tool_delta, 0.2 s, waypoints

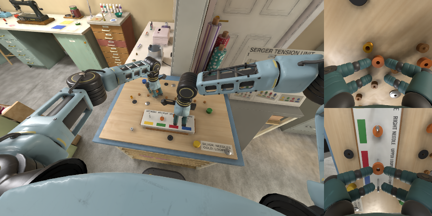R 85 476 263, 0 100 1, 15 0 99, 17, tips 19 -16 109, 19 17 109, -19 14 107, -19 -14 107. L -50 549 480, 0 100 0, 56 0 -83, 23, tips 19 19 109, 19 -20 109, -19 -20 109, -19 20 109. Base. Head 9 56. Camera 556, 0 83 56, 100 0 0

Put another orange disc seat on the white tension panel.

R500500514500500500485t500502499i500496498m500500500r500501500 L500501502500500500494t500498500i500503500m500503500r500497500 B500500500
